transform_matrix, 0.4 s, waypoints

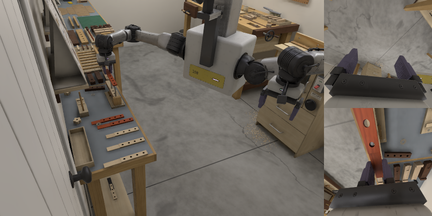R 330 -507 140, 0 0 -100, 91 -42 0, 23. L 322 410 316, 0 0 -100, 0 -100 0, 94. Base. Camera 1080 531 784, -62 -52 -59, -65 76 2
right matrix: 0.421 0.907 -0.003 0.330 0.907 -0.421 -0.001 -0.507 -0.002 -0.002 -1.000 0.140; gripper: 0.023
left matrix: 1.000 0.001 0.000 0.322 0.001 -1.000 0.000 0.410 0.000 0.000 -1.000 0.316; gripper: 0.094
base: 0.000 0.000 0.000

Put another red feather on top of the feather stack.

right matrix: 0.421 0.907 -0.002 0.329 0.907 -0.421 0.000 -0.507 -0.001 -0.002 -1.000 0.134; gripper: 0.000
